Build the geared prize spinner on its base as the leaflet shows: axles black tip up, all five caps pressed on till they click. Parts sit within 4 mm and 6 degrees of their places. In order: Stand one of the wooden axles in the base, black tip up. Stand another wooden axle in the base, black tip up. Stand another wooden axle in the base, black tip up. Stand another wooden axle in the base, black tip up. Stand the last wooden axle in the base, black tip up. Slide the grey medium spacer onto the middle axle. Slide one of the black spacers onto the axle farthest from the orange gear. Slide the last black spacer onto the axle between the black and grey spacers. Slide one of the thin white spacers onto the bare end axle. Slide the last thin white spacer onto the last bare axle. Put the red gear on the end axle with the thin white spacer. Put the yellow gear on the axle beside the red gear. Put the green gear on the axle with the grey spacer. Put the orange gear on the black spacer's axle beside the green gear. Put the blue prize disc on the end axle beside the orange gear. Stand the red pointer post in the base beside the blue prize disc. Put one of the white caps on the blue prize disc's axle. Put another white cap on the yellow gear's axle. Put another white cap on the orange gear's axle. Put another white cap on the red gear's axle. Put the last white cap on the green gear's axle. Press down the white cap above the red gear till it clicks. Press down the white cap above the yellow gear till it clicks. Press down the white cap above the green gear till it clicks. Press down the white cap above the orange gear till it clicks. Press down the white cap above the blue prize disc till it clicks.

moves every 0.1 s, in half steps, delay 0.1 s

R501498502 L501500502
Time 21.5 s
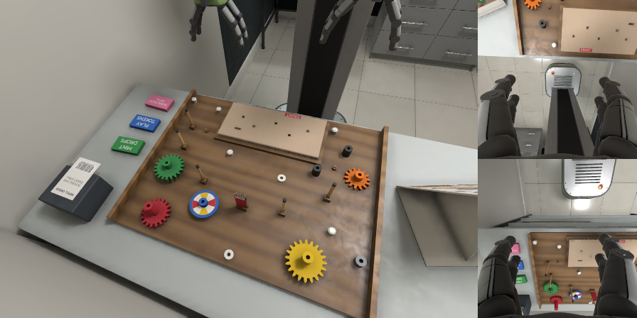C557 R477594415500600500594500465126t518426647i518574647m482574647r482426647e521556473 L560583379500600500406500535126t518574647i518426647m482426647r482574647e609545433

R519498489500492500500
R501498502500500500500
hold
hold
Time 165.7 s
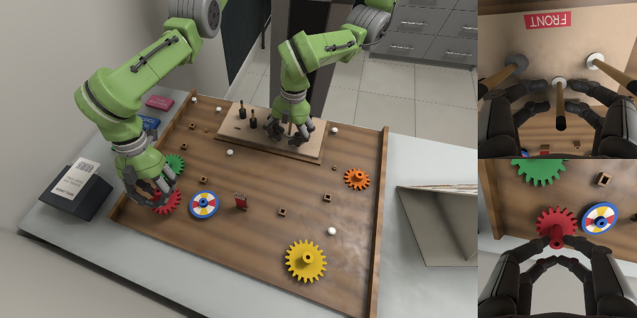C557 R442622306498596474600500496016t518483646i518515646m482506643r482494643e469567393 L521640354496600492589500455032t518525631i518477631m482480630r482520630e578596410

R619466561502470499500 L505416496
R619470561502468499500 L508396487497498500500
R617474562503464498500 L520396460494496502500
R617476562503462498500 L534414429492494503500
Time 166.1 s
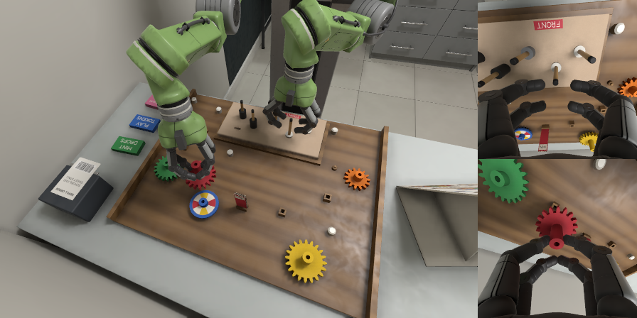C557 R466615318504596473599501517016t518483646i518515646m482506643r482494643e481574406 L522622351496599490590499456035t519525631i518475631m482475630r482524631e576590408

R617478559502462499500e522506526 L549442403491494504500e492462466
R619480561502462499500 L556464388488494507500e493478458
R619482561502462499500 L558484381486492505500e495496451
R618484564502462499500 L559496383486492505500e496504445
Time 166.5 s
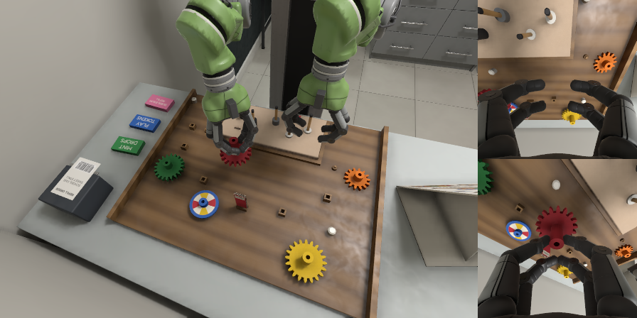C557 R490611331510596476591501542016t518483646i518515646m482506643r482494643e489577416 L532611331492598484592501460035t519525631i518475631m482475630r482525631e575583401

R618482564502464499500 L554504392488494504500
R619484565502466499500 L546508408490496503500
R622488566502468499500 L532512433
R621490564502470499500 L520514457
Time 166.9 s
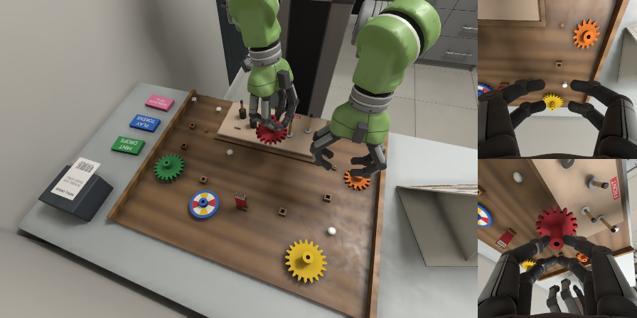C557 R514607343515596479578501563016t518483646i518515646m482506643r482494643e496578426 L542612309491597477593500463035t519525631i518475631m482475630r482525631e574583390

R611494561502476499500 L508512481
R597498555502484499500
R573504543503490498500
R549504528502494499500
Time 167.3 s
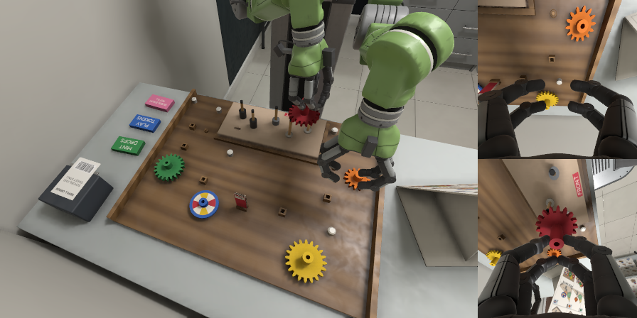C557 R536607355518597482568501573016t518483646i518515646m482506643r482494643e500578432 L544614305491597476593500463035t519525631i518475631m482475630r482525631e574584387

R524504515502496499500
hold
R501500502
hold
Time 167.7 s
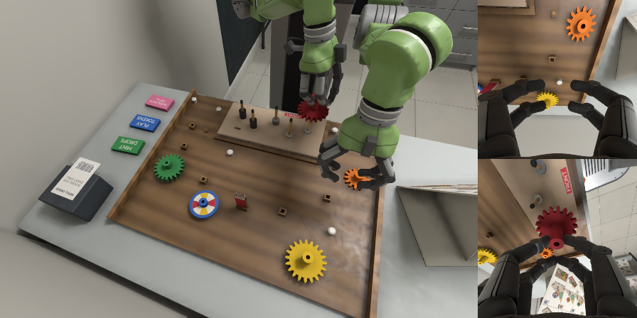C557 R541607357519597483566500575016t518483646i518515646m482506643r482494643e502578433 L544614305491597476593500463035t519525631i518475631m482475630r482525631e574584387

hold
hold
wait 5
R497502502
R497506502
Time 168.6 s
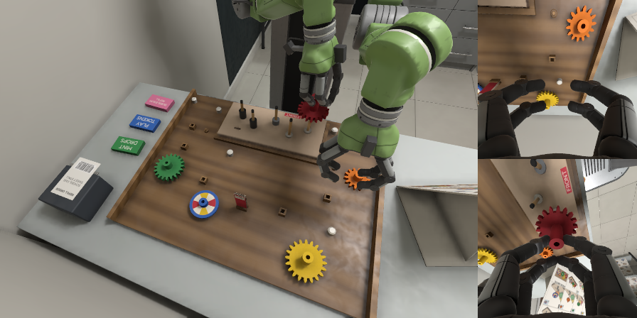C557 R541607357519597483566500575016t518483646i518515646m482506643r482494643e502578433 L544614305491597476593500463035t519525631i518475631m482475630r482525631e574584387

R497510502
R498510501
R498512501
R500512503
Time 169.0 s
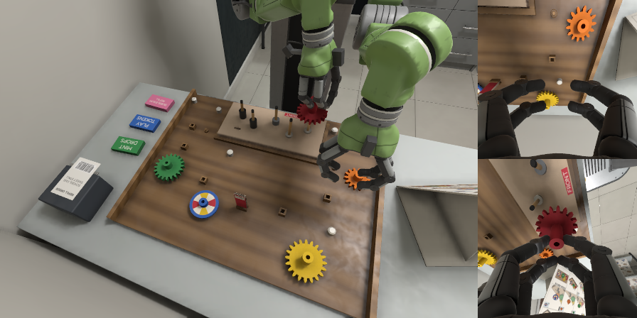C557 R540610357519597483566500575016t518483646i518515646m482506643r482494643e501579433 L544614305491597476593500463035t519525631i518475631m482475630r482525631e574584387

hold
R500502503
hold
hold
R500516503
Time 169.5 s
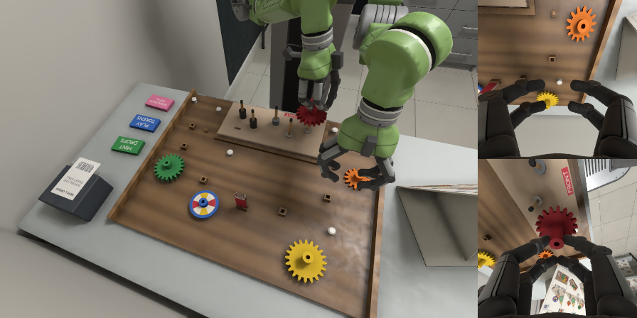C557 R540611357519597483566500575016t518483646i518515646m482506643r482494643e501580434 L544614305491597476593500463035t519525631i518475631m482475630r482525631e574584387

R500532503
R500548503
R498552501
R500550503
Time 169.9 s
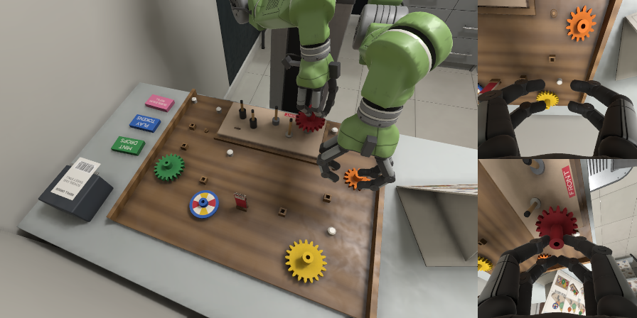C557 R540618357519597483566500575016t518483646i518515646m482506643r482494643e501583435 L544614305491597476593500463035t519525631i518475631m482475630r482525631e574584387

R500540503
R500524503
R501512502
hold
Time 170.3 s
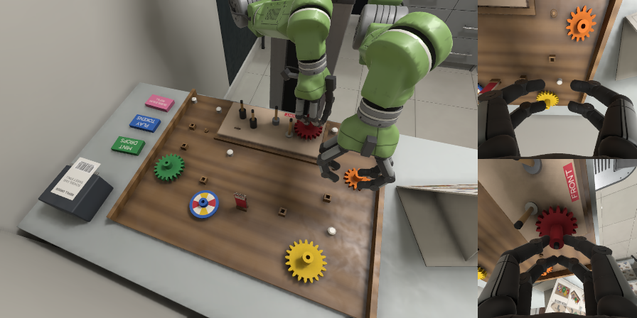C557 R540626357519597483566500575016t518483646i518515646m482506643r482494643e500586436 L544614305491597476593500463035t519525631i518475631m482475630r482525631e574584387

hold
hold
R498500501t500504499i500494498m500498499r500502499 L488504484
Rt500499500i500499500m500499500r500501500 L475510464
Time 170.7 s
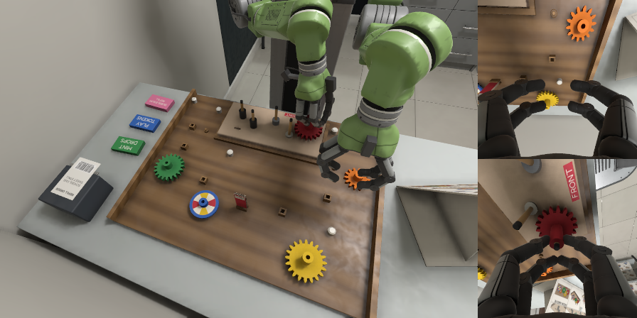C557 R540626357519597483566500575016t518483646i518515646m482506643r482494643e500586436 L544614305491597476593500463035t519525631i518475631m482475630r482525631e574584387

Ri500501500m500501500r500499500 L456518435
R498496501t500499500i500502500m500502500r500498500 L444524412
R496476501500502500500t500498500i500502500m500503500r500497500 L433528398498500501500
R487452500500506500500t500497500i500503500m500503500r500497500 L430528395
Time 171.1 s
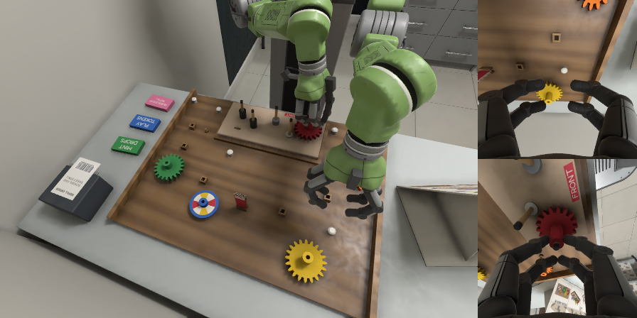C557 R540626357519597483566500575020t518481646i518517646m482508643r482492643e500586436 L535619290491597477593500463035t519525631i518475631m482475630r482525631e569581376

R457440493500514500500t500493500i500507500m500512502r500488502 L435524404
R421442485500522500500t500495500m500513502r500487502 L443518418
R392462476500528500500m500512502r500488502 L458514441
R377484473500534500500m500507502r500493502 L471508462
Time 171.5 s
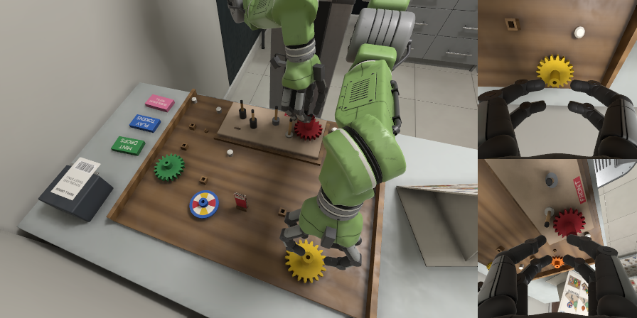C557 R529614354517597481574500567032t518475646i518523646m482519645r482481645e499582436 L522624271491597477593500463035t519525631i518475631m482475630r482525631e560571358

R373500471500540500500m500504501r500496501 L487504482
R374508472500542500500
R375516474501544502500
R377518473500546503500m500501500r500499500
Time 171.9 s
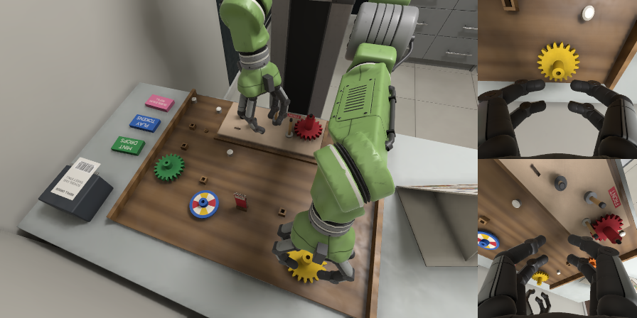C557 R502615348512597477590499544033t518475646i518524646m482524646r482476646e494581435 L519625267491597476593500463035t519525631i518475631m482475630r482525631e557566353

R377520473500546503500
R377524473498546501500
R375526474498546501500
R375526474500544503500
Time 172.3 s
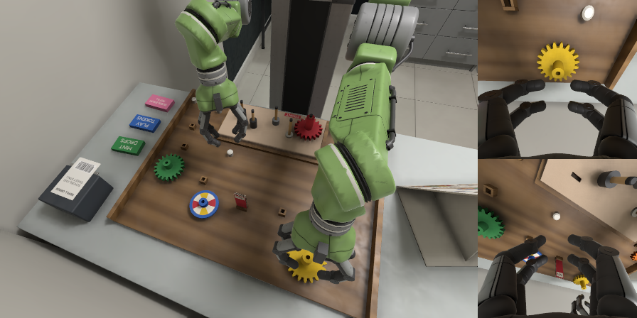C557 R477619342504597475599499513033t518475646i518524646m482525646r482475646e489582431 L520625267490597476593500463035t519525631i518475631m482475630r482525631e557566353

R374528472500540503500
R374528472498536501500
R382528476498530501500
R396526478498524504500
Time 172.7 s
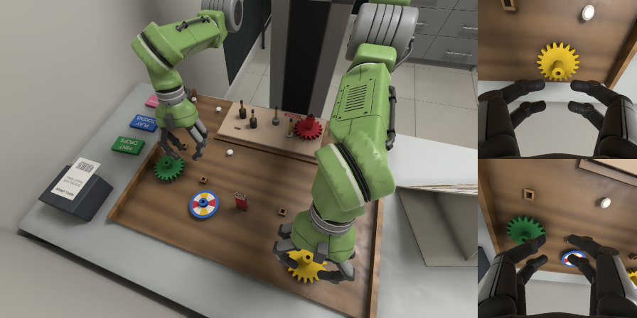C557 R451625336498597475599499485033t518475646i518524646m482525646r482475646e482582423 L520625267490597476593500463035t519525631i518475631m482475630r482525631e557566353

R422522483498516504500
R449516489
R476508495
R492502499498502501500
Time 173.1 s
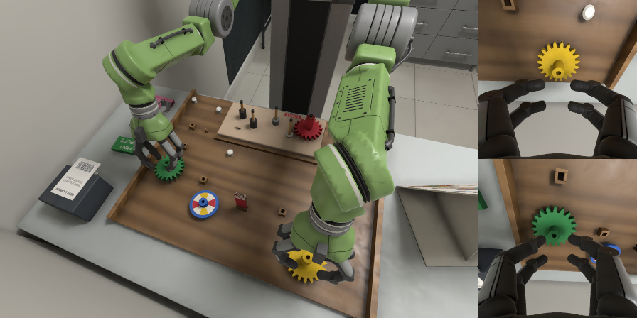C557 R436630333494597475597500476033t518475646i518524646m482525646r482475646e475581417 L519625267490597476593500463035t519525631i518475631m482475630r482525631e557567353

hold
hold
hold
hold
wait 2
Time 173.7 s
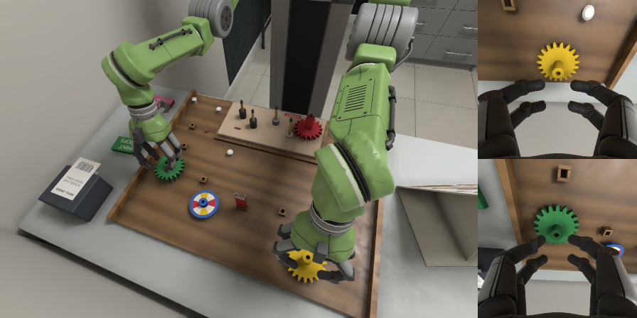C557 R435630333494596474597500476033t518475646i518524646m482525646r482475646e474581417 L519625267490597476593500463035t519525631i518475631m482475630r482525631e557566353

R504498502
hold
R504498502
hold
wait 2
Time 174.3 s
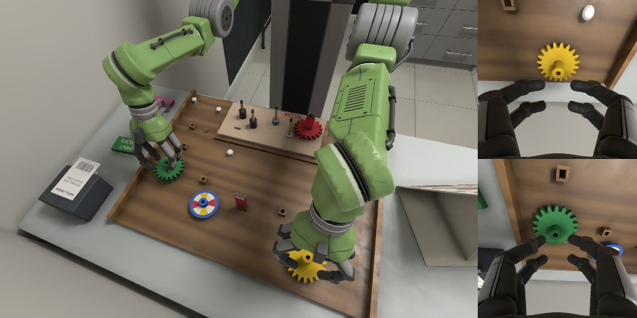C557 R436630333494596474597500476033t518475646i518524646m482525646r482475646e475581417 L519625267490597476593500463035t519525631i518475631m482475630r482525631e557566353

Lt500502502i500498502m500498502r500502502
Lt500511510i500488510m500488511r500513510
Lt500528516i500470517m500470517r500530517
Lt500537513i500463514m500463514r500537514
Lt500532506i500468506m500468506r500532506
Lt500522499i500479499m500478499r500522499
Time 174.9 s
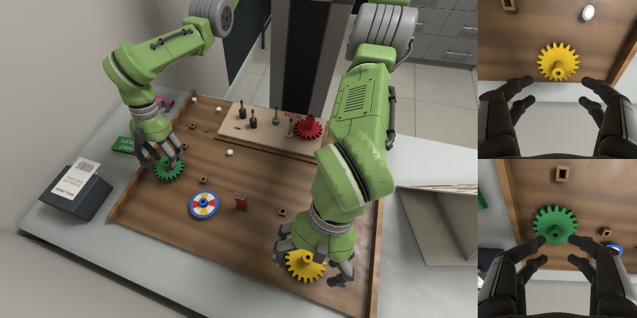C557 R436630333494596474597500476033t518475646i518524646m482525646r482475646e475581417 L519625267490597476593500463089t519552647i518447647m482448647r482552647e557566353

hold
Lt500505499i500495499m500495499r500505499
hold
hold
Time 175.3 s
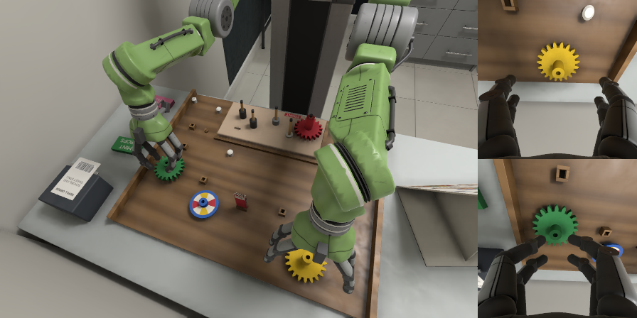C557 R436630333494596474597500476033t518475646i518524646m482525646r482475646e475581417 L519625267490597476593500463126t519574646i518426646m482426646r482574646e557566353

R498516501 L502512503t500491500i500506500m500506500r500494500
R496532501 L504524505t500487500i500512500m500511500r500489500
R496532501 L502532503t500489500i500512500m500512500r500488500
R498516501 L501530502t500492500i500511500m500511500r500489500
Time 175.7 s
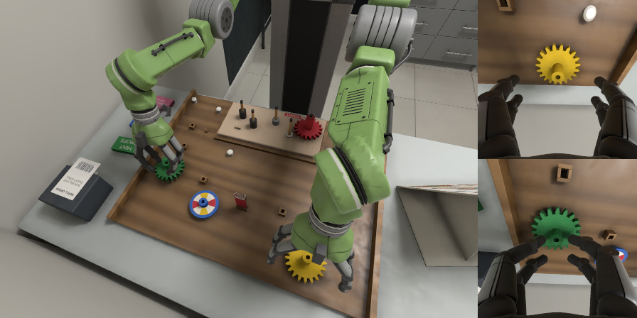C557 R435634333494597475597500476033t518475646i518524646m482525646r482475646e475582417 L520629268491597476593500463113t519564647i518435647m482434647r482565647e557567354

R501506502 L502522503t500494500i500512500m500511500r500489500
L504512505t500495500i500512500m500511500r500489500
L502504503t500495500i500511500m500511500r500489500
Lt500494500i500512500m500511500r500489500
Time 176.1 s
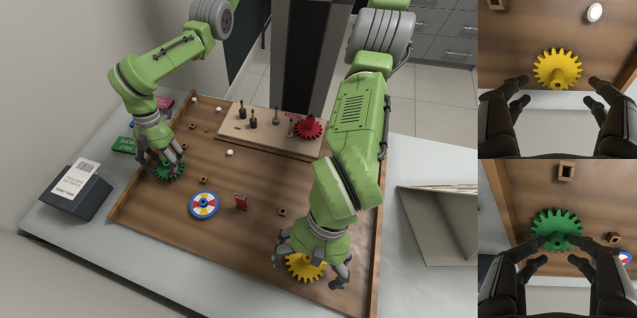C557 R435636333494597475597500476033t518475646i518524646m482525646r482475646e474583417 L520633268490597476593500463091t519556647i518449647m482448647r482552647e557568354

Lt500493500i500512500m500512500r500489500
Lt500492500i500512500m500512500r500488500
Lt500491500i500512500m500512500r500488500
Lt500491500i500512500m500512500r500488500
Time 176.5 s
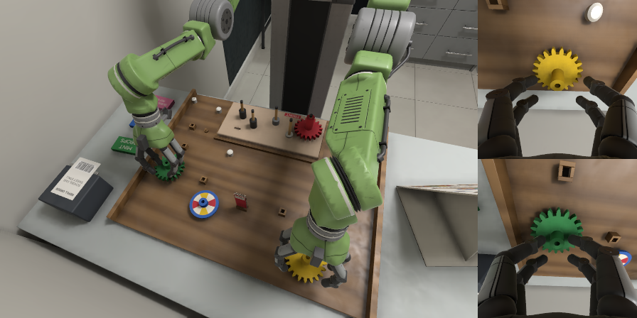C557 R435636333494596474597500476033t518475646i518524646m482525646r482475646e475583417 L520633267490597476593500463069t519547647i518463647m482461647r482539647e557568354

L502496503t500491500i500511500m500512500r500488500
Lt500490500i500505500m500505500r500495500
L502496503t500488500i500504500m500505500r500495500
Li500501500m500501500r500499500
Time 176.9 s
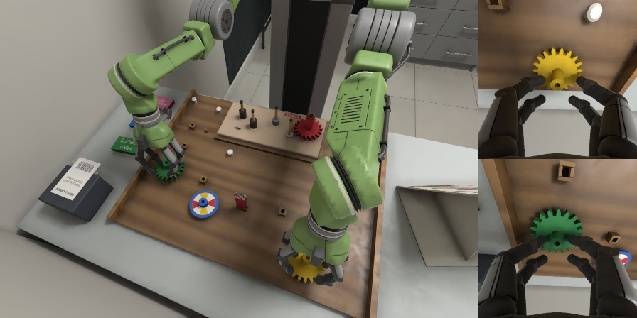C557 R435636333494596474597500476033t518475646i518524646m482525646r482475646e475583417 L520633268490597476593500463046t519535647i518473647m482472647r482528647e557569354

Lt500497499i500507498m500508498r500492498
Lt500497500i500501500m500501500r500499500
Rt500505500i500496500m500495500r500505500 Lt500493500i500505500m500506500r500494500
Rt500510500i500490500m500490500r500510500 Lt500488500i500509501m500509501r500491501
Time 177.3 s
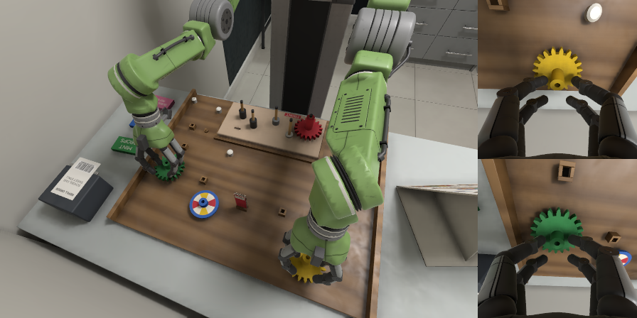C557 R435636333494596474597500476033t518475646i518524646m482525646r482475646e475583417 L520633268490597476593500463035t519528647i518477646m482477646r482523646e557569354

Rt500501500i500497500m500497500r500503500 Lt500488500i500504500m500505500r500495500
Rt500505499i500491498m500491498r500509498 Lt500494500i500505500m500505500r500495500
Rt500503500i500498500m500497500r500503500 Lt500499499i500502499m500502499r500498499
Rt500504501i500497501m500496501r500504501 Lt500497498i500509497m500507497r500493497
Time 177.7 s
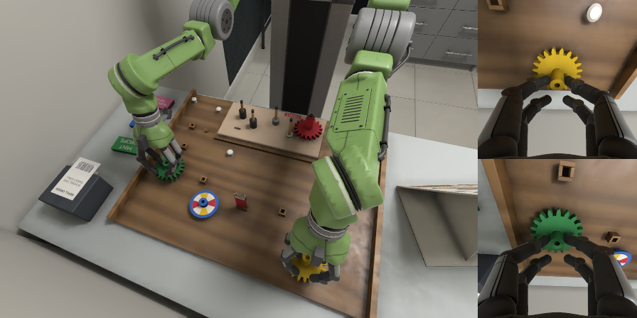C557 R435636333494596474597500476019t518482646i518517645m482516646r482484646e475583417 L520633268490597476593500463019t519517647i518482647m482483647r482517647e557569354

Rt500499500i500499500m500501500r500499500 Lt500493497i500513496m500511496r500488496
Rt500502498i500493497m500495498r500505498 Lt500491497i500514495m500512496r500488496
Rt500506497i500488495m500490496r500510496 Li500512496
R501500502t500508497m500490496r500510496 Lt500490496i500512495m500505498r500495498
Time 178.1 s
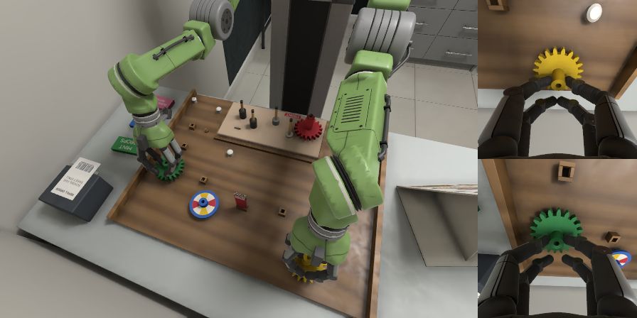C557 R435636333494596475597500476017t518482646i518515646m482513645r482487645e475583417 L520633268490597476593500463016t519517646i518485646m482493643r482507643e557569354

Rt500509497i500489496m500492497r500508497
hold
Ri500489496
Ri500488496
hold
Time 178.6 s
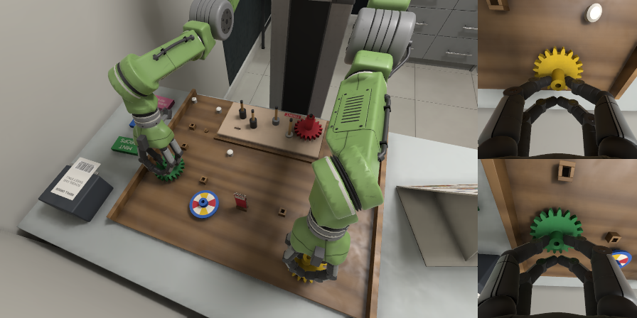C557 R435636333494596474597500476016t518483646i518515645m482507643r482493643e475583417 L520633268490597476593500463016t519516646i518485646m482494643r482506643e557569354

L500486507
L501464514
L503444540500504500500
L502436579500508500500
